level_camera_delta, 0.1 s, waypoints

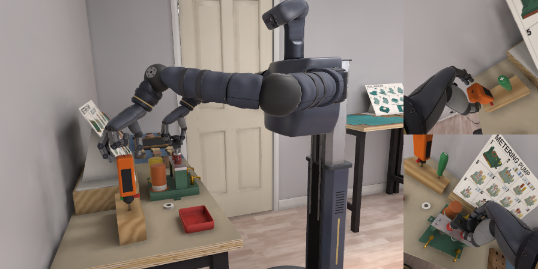R -113 239 1050, 0 100 0, -97 0 -25, 22, tips 16 25 124, 21 62 125, 4 62 125, -12 61 122, -28 58 109. L -217 195 735, 0 100 0, 94 0 33, 55, tips 15 -12 124, 24 -82 126, 6 -82 125, -10 -40 66, -21 -39 60. Base. Camera 426, -1 20 98, 100 5 0

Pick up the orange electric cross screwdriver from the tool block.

R477469571500500500486t500530490i499482493m500492496r500495499l500500500 L500529500500500500485t500491500i500507500m500507500r500500500l500500499 B500500500
